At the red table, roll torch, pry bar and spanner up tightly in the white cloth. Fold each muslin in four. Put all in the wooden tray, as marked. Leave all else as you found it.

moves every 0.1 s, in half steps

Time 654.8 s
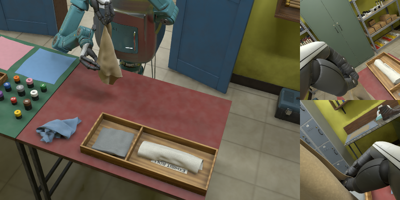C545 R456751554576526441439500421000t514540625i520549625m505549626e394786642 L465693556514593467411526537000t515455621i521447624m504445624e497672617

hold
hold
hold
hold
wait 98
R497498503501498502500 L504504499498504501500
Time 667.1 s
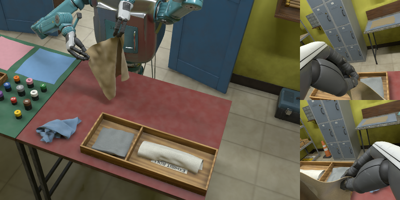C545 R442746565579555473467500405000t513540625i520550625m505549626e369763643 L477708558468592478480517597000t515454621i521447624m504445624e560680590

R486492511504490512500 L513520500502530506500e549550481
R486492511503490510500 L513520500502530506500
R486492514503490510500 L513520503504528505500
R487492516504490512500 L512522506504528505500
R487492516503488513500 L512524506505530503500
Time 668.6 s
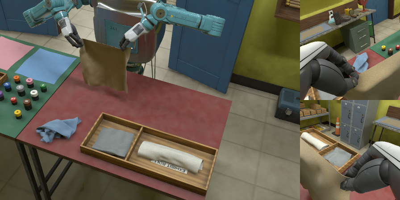C545 R433740581556583500501500400000t513540625i519550625m505550626e362746643 L485729565459588522556505583000t515454621i521447624m504445624e587712588

R501490527499484518500 L507528512508530501500e507516502
R503492529499484518500 L506526513507528499500
R503494526500486516500 L504524512506522498500
R502494522499488511500 L503518510504516499500
L503510507
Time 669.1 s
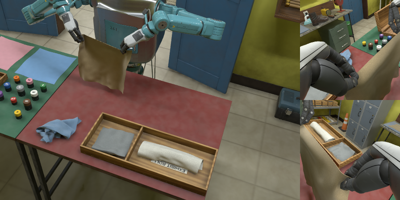C545 R433738588543590506514500401000t513540625i519550625m505550626e362741642 L486736569466587536573501569000t515454621i521447624m504445624e588715587

R500498503500498503500 L503504503
R500500500
hold
hold
hold
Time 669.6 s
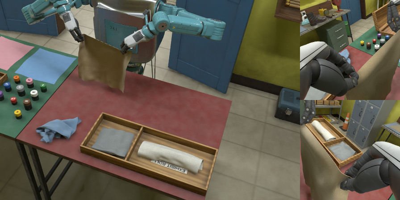C545 R433738588542591506515500401000t513540625i519550625m505550626e362741641 L486736569466587536573501568000t515454621i521447624m504445624e588716588

hold
hold
hold
hold
hold
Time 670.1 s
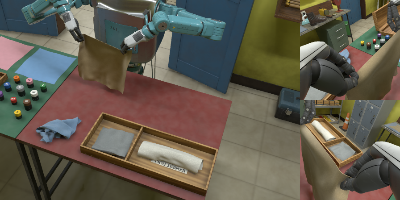C545 R433738588542591506515500401000t513540625i519550625m505550626e362741641 L486736569466587536573501568000t515454621i521447624m504445624e588716588

hold
hold
hold
hold
hold
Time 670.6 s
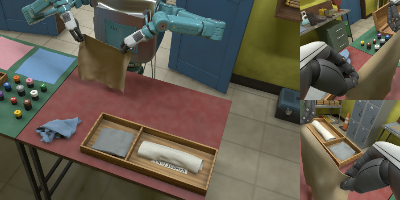C545 R433738588542591506515500401000t513540625i519550625m505550626e362741641 L486736569466587536573501568000t515454621i521447624m504445624e588716588

hold
hold
hold
hold
hold
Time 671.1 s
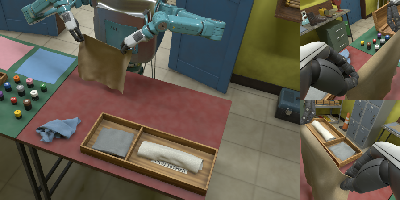C545 R433738588542591506515500401000t513540625i519550625m505550626e362741641 L486736569466587536573501568000t515454621i521447624m504445624e588716588

hold
hold
hold
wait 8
R498502501500502500500 L499502498502506499500
R497504500500506500500 L497504500502510499500
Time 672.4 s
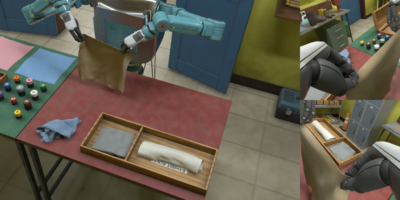C545 R433738588542591506514500401000t513540625i519550625m505550626e362741641 L486736569467587537574500567000t515454621i521447624m504445624e588716587

R494506499500512500500 L494506499499514498500
R493508501500514500500 L493508498499516498500
R493510501500514500500 L493508498499518498500
R494510499499516498500 L493508498499520498500
R494510499499516498500 L492508499499520498500
